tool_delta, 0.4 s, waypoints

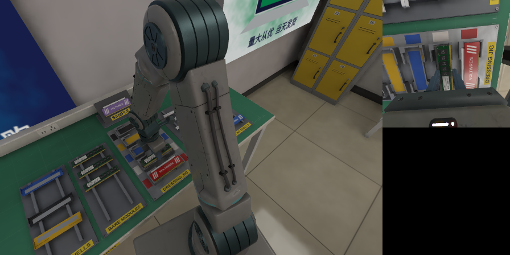R -139 634 412, 4 100 3, 64 0 -76, 30. Base. Camera 675, 0 76 65, 100 0 0

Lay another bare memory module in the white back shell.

R499500507499501500491 B500500500
